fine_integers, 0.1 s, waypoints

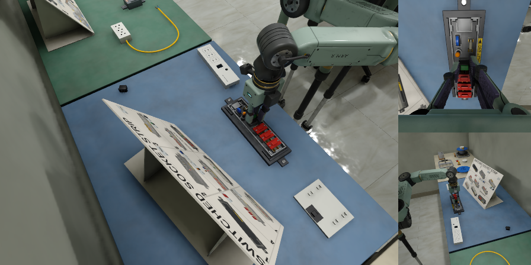R 596 228 57, 1 0 -100, -100 3 -1, 20. Base. Camera 936 479 632, -26 -44 -86, -84 54 -2
59610,22789,5696,-21869,22497,-128,1997,0,0,0

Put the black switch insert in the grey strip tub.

59130,22831,5392,-22021,22386,-53,998,-16,-1,-1
